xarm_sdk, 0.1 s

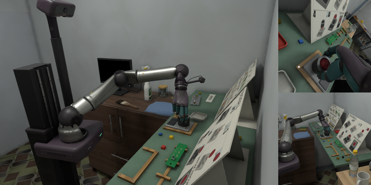R 598 152 57, 0 0 -100, 6 -100 0, 50, tips 16 14 125, 24 79 125, 6 78 125, -10 40 61, -21 39 55. Base. Camera 630 -694 501, -27 90 -34, 96 27 -6
arm.set_servo_cartesian([598.1, 151.5, 57.3, -179.9, -0.1, 3.3])
arm.set_gripper_position(440)
arm.move_thumb(15.8, 13.8, 124.6)
arm.move_index(23.8, 78.7, 125.5)
arm.move_middle(6.0, 78.4, 125.3)
arm.move_ring(-9.6, 39.9, 60.8)
arm.move_little(-20.9, 39.5, 55.1)
base.move(0.0, 0.0, 0.0)

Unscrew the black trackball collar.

arm.set_servo_cartesian([598.5, 151.7, 58.5, -180.1, -0.1, 29.4])
arm.set_gripper_position(311)
arm.move_thumb(17.2, 45.8, 116.5)
arm.move_index(21.8, 62.2, 122.5)
arm.move_middle(6.0, 60.9, 120.3)
arm.move_ring(-9.6, 40.0, 58.6)
arm.move_little(-20.9, 39.9, 53.1)
base.move(-0.1, 0.0, 0.0)
